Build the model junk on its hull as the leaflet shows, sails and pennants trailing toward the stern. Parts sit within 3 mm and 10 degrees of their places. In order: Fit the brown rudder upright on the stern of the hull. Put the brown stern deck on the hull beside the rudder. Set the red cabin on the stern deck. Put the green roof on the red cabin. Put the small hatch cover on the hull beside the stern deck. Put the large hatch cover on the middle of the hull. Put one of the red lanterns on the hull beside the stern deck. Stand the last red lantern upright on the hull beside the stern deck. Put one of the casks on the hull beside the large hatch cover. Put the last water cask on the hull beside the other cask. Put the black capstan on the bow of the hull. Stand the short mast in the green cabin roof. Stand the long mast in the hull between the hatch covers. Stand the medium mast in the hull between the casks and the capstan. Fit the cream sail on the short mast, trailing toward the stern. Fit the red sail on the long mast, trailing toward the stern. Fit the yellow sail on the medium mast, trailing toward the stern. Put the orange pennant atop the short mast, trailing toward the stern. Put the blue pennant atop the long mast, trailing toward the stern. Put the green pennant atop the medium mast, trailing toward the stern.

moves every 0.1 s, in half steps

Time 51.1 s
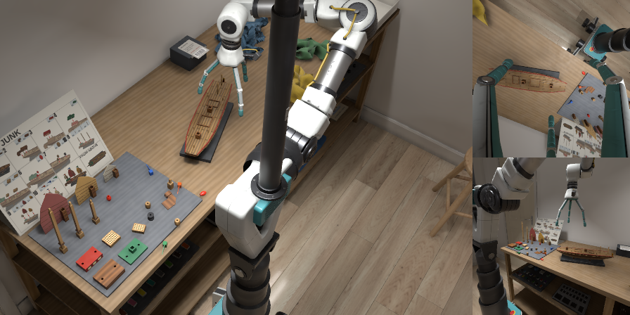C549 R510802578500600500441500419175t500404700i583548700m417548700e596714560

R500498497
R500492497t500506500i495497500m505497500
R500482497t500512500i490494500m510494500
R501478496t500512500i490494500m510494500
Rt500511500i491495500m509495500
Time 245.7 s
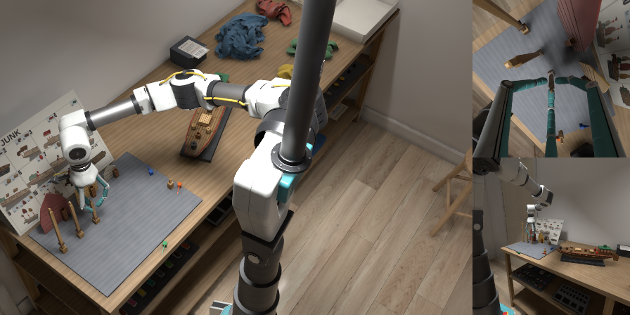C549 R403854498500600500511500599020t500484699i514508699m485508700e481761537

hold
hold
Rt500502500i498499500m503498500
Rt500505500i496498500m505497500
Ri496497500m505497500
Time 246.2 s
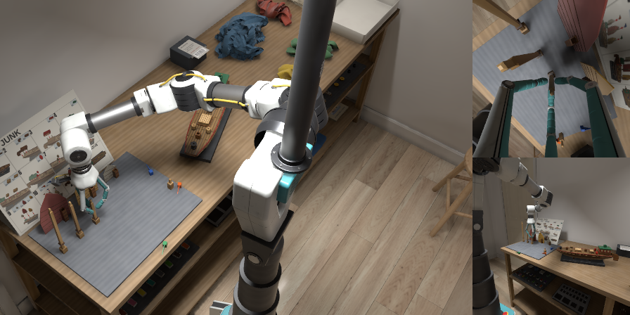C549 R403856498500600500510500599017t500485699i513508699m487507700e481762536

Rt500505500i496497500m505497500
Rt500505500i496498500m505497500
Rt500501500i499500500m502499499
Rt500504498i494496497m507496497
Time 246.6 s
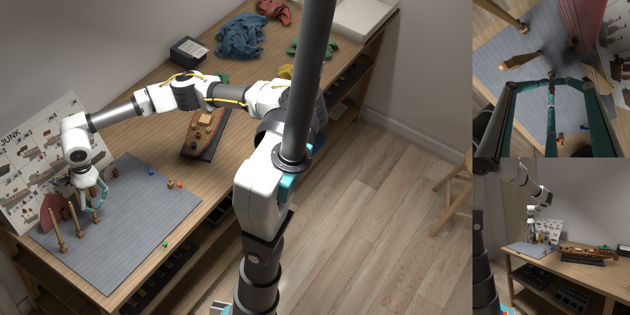C549 R403856498500600500510500599009t500489700i510506700m491505700e481762536

Rt500505497i492495496m508495496
Rt500505498
Ri494497498
hold
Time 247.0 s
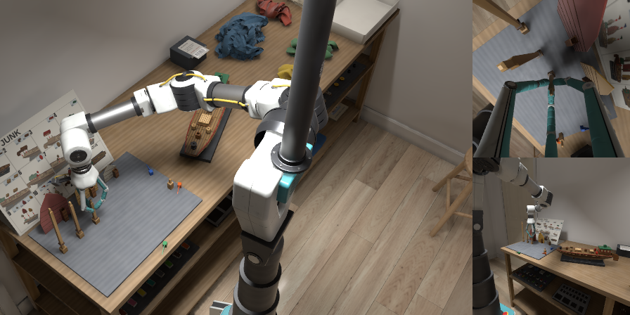C549 R403856498500600500510500599007t500489699i509505699m492505700e481762536

hold
R502474496
R501446498
R504414505
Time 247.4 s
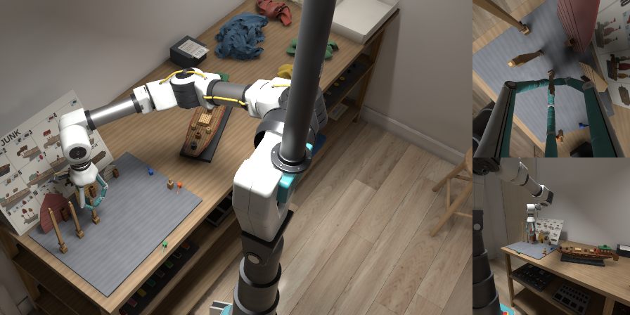C549 R403852498500600501510499599007t500489699i509505699m492505700e481761537

R514402516500502500500
R532406543500510500500
R552422574501518498500
R569438602501526498500
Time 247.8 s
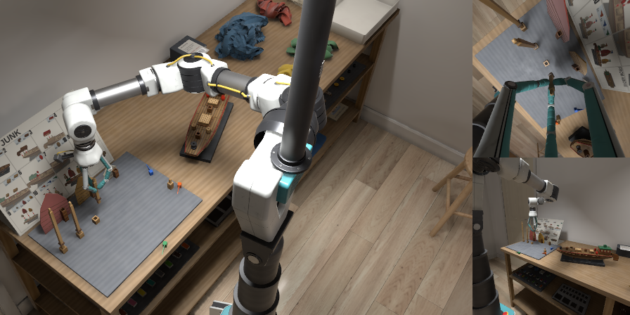C549 R409836507500600501517499599007t500489699i509505699m492505700e486754546

R583450619499530497500
R589456629498532499500
R592460632498532499500
R592460632500532500500
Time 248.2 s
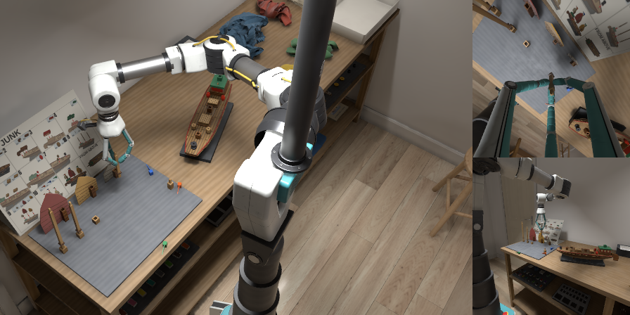C549 R423829529500600500535500594007t500489699i509505699m492505700e503750563

R590462631501532498500
R590464631501534498500i494496497m507496497
R590464631501534498500
R592466632501532498500
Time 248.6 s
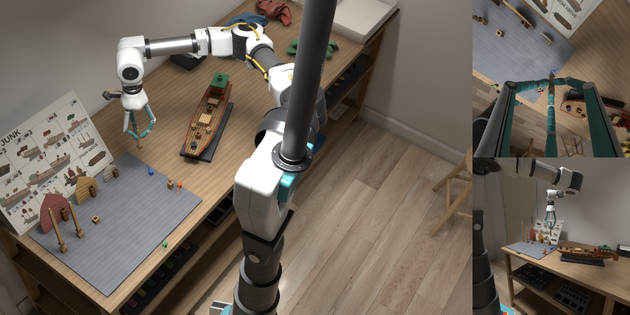C549 R439823552500600500552500585007t500489699i509505699m492505699e523745573

R594468633501532498500
R594470633500532500500
R593472635500532500500
R593474635501532498500
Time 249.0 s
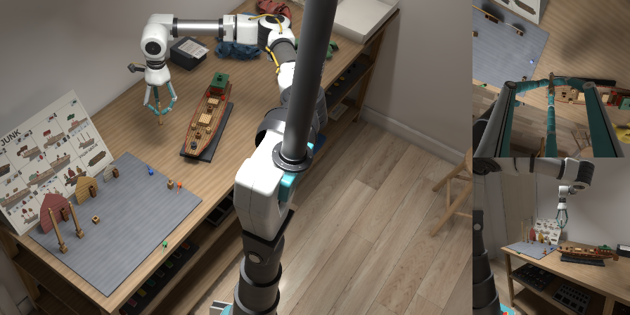C549 R452819573500600500566500575007t500489699i509505699m492505699e542741579

R593476635501532498500
R593478635501532498500
R593480635501532498500
R593482635500532500500
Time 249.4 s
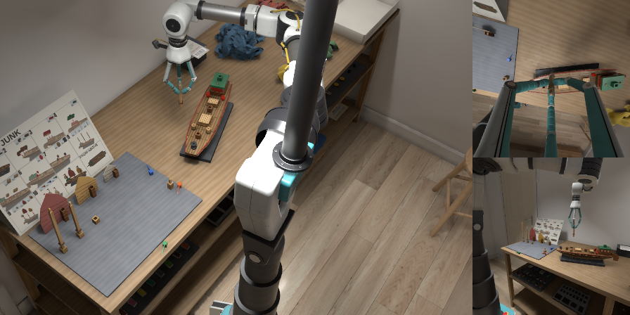C549 R468816596500600500579500562007t500489699i509505699m492505699e556738580

R593484635502532501500
R593486635502532501500
R594488633503532499500
R591488629503532499500
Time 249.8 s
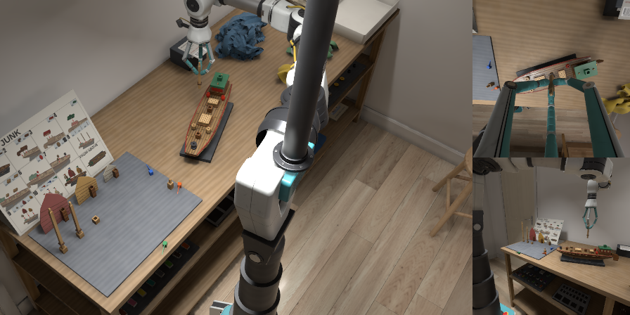C549 R484814620500600500589500546007t500489699i509505699m492505699e564736580

R588488623503530499500i494496498m506495497
R582490616503530499500
R574496605502526501500
R554516575502518501500
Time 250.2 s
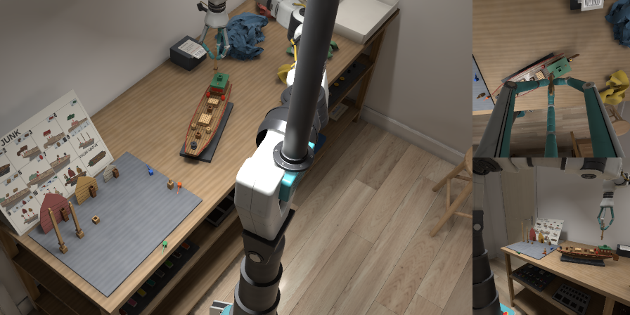C549 R499813643500600500596500528007t500489699i509505699m492504699e564735580

R533532541
R513530514501504498500
R504516502
hold
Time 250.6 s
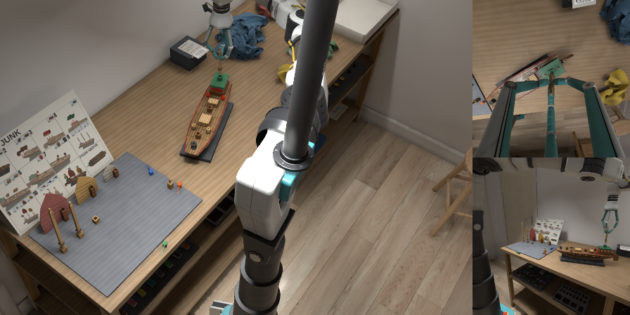C549 R502818646500600499597500525007t500489699i509504699m492504699e562737580

hold
R502496496502500501500
hold
hold
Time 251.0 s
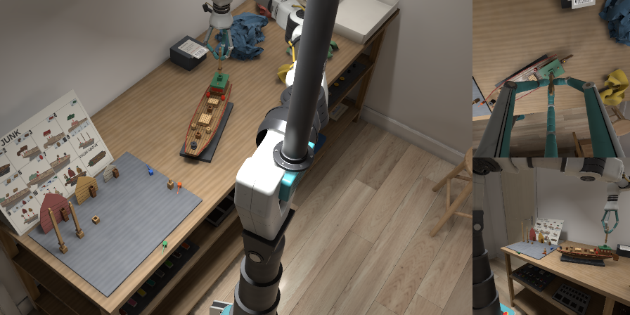C549 R502818647500600500597500525007t500489699i509504699m492504699e562737580

hold
hold
R501496494
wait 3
R505504496499496502500
R505510494498492504500
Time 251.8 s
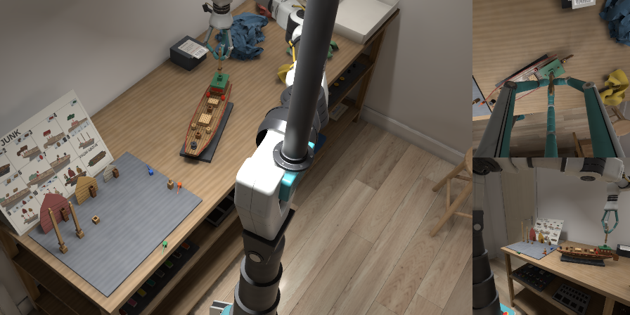C549 R502818646500600500597500526007t500489699i509504699m492504699e563737580

R507510495e496502500
hold
hold
R500498496500498500500
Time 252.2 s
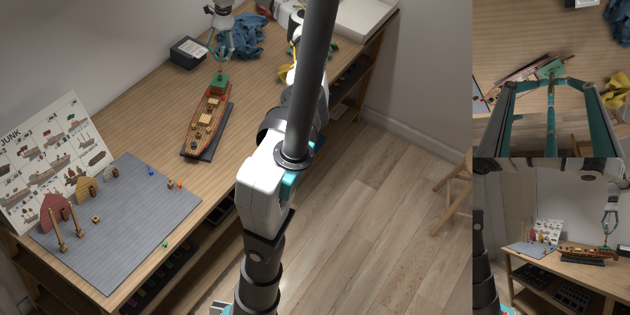C549 R502820646499600499596502529007t500489699i509504699m492504699e564737580

hold
hold
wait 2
R501496494502500501500
R501498494
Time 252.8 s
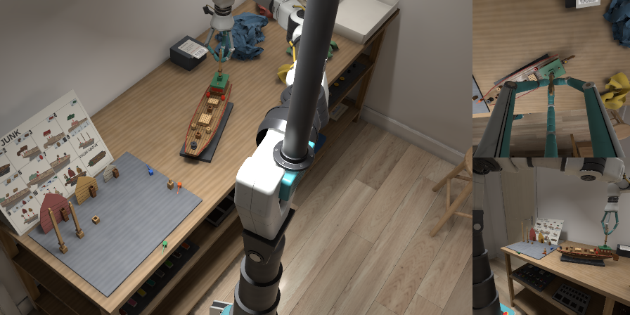C549 R502820646499600499596502529007t500489699i509504699m492504699e564737580

R503502495
R502508496
R500510496
R500512496
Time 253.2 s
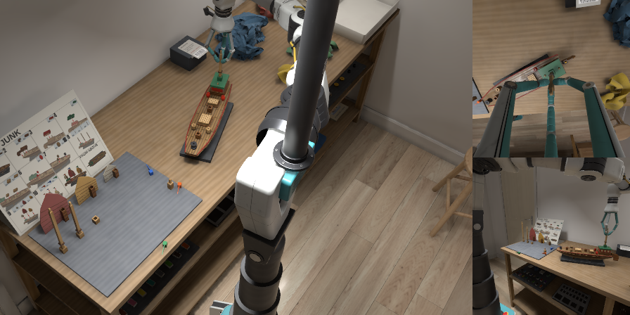C549 R502821646498600500596502529007t500489699i509504699m492504699e564737579

R500510496
R502510496
R502510496
R502512496
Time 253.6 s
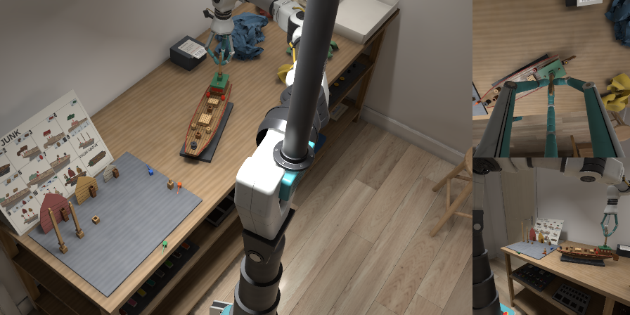C549 R502824646498600500596502529007t500489699i509504699m492504699e563738579

R500512496t500506498m506496498
R500508496
hold
hold
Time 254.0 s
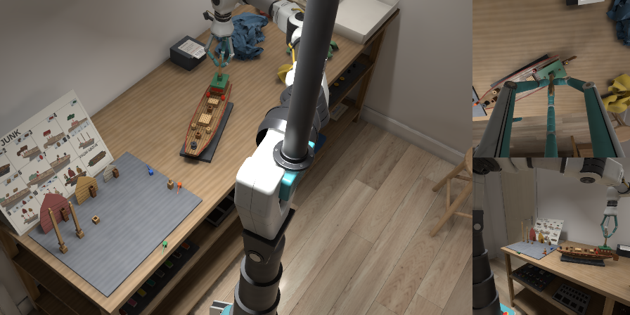C549 R502826646498600500596502529007t500490699i509505699m492504699e563739579

Ri495496498m506496498
Rt500502499i498498499m503498499
Rt500499500i500501500m499500500
Ri501501500
Rt500499500i501501500m498501500
Rt500498500i502501500m498501500
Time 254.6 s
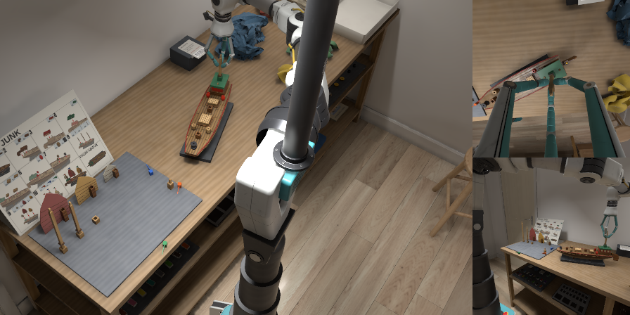C549 R502826646498600500596502529010t500488699i510506699m490505700e563739579

Rt500498500
Rm498502500
Ri501501500
Rt500499500
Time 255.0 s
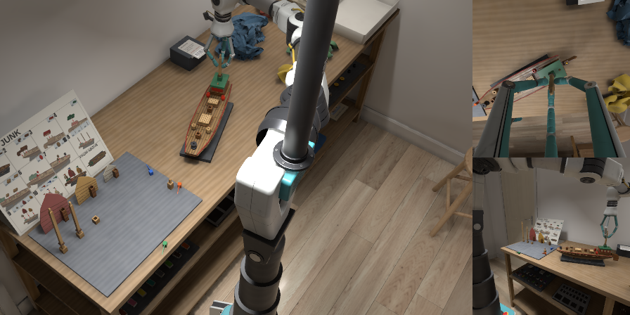C549 R502826646498600500596502529015t500486699i512507699m488507700e563739579

hold
hold
R502492496
R502470496
R501442494
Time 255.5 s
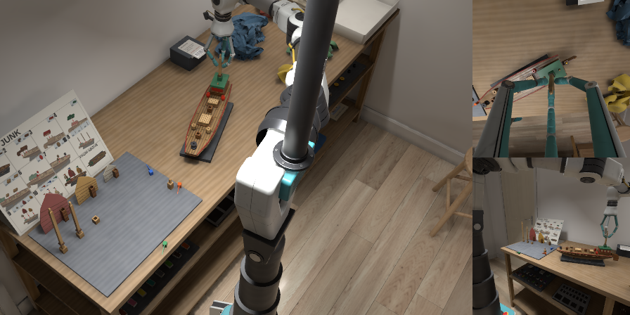C549 R502825646498600500596502529016t500485699i513507699m487507700e563738579

R499414493
R495400484
R473412455
R450436418501498498500t500498500i502501500m498501499
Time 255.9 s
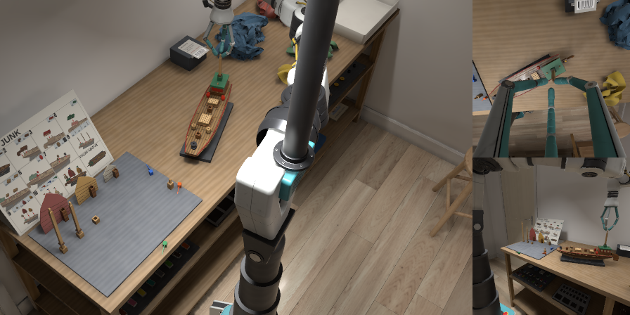C549 R502812645498600500596502529016t500485699i513507699m487507700e566734580

R426462386m498501499
R413476366501496498500m499501500
R409482357
R408484354499496502500
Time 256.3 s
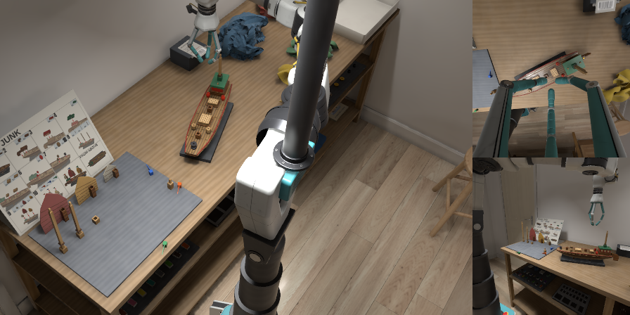C549 R489806627499600501595501531020t500483699i514508699m486508699e567733579

R405486355e464500504
R405486355499496502500e451506504
R405486355e437506504
R406486354
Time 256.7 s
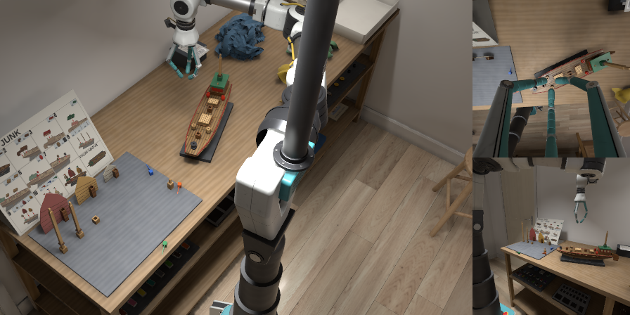C549 R473804603498600501594501533020t500483699i514508699m486508699e559734580

R408488354500496500500
R408488354
R408492354500496500500
R405492355
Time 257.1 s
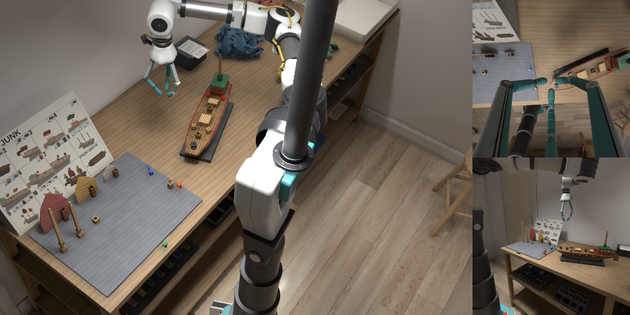C549 R457802579498600502594501534020t500483699i514508699m486508699e545736580

R405494355499496502500
R407496356e386506473
R408498354500496500500
R408500354
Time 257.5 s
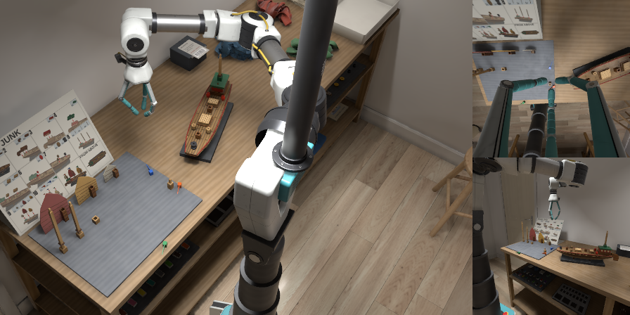C549 R439802552498600502593501536020t500483699i514508699m486508699e525737575

R405502355500496500500
R405504355
R407504356499496502500
R408506354
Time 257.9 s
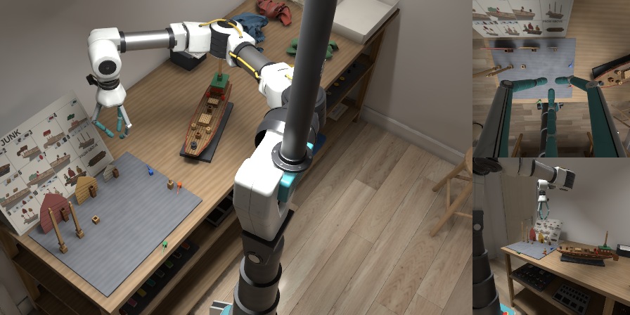C549 R422803528499600501592501538020t500483699i514508699m486508699e503739565

R407508356501496503500
R408510354
R408510354501496503500
R407510356
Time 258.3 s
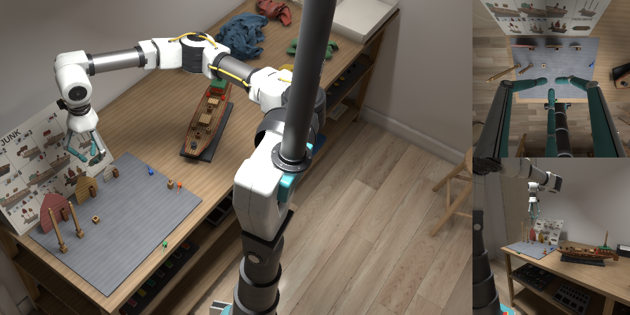C549 R408804507499600502592501540020t500483699i514508699m486508699e483739548

R410508360501496503500
R413508366
R420508372
R427510384501498503500
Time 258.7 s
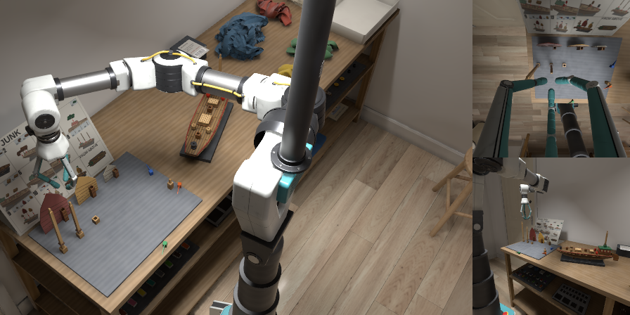C549 R393806484498600502591501541020t500483699i514508699m486508699e468738526

R446522412
R466534443501498503500
R485530472
hold
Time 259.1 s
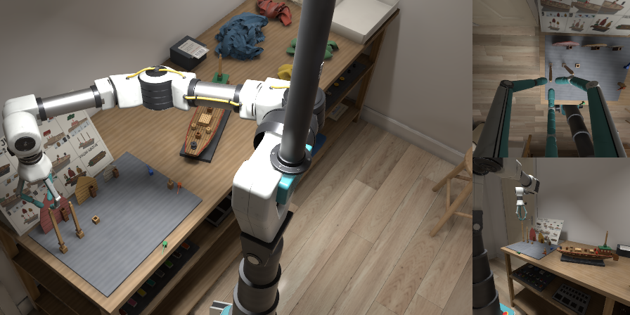C549 R383811469498600502591501542020t500483699i514508699m486508699e463739512

hold
hold
hold
hold
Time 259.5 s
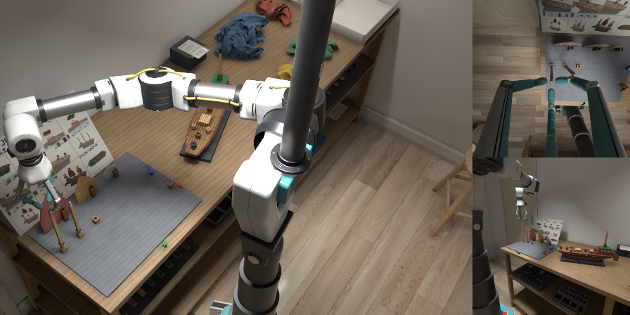C549 R383812469497600502590502543020t500483699i514508699m486508699e463739512

hold
hold
hold
R501500498
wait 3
R504518497500502500500
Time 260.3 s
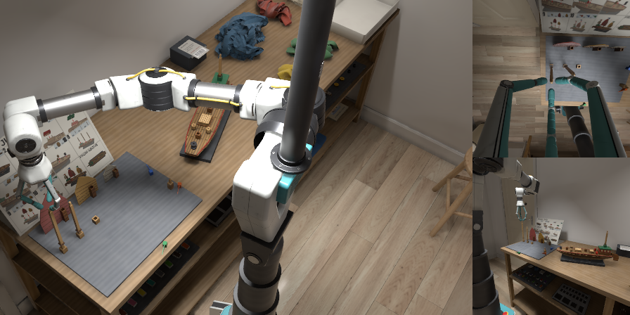C549 R383812469497600502590502543020t500483699i514508699m486508699e463740512

R504538497
R504554497501504498500
R503558499
R502556496
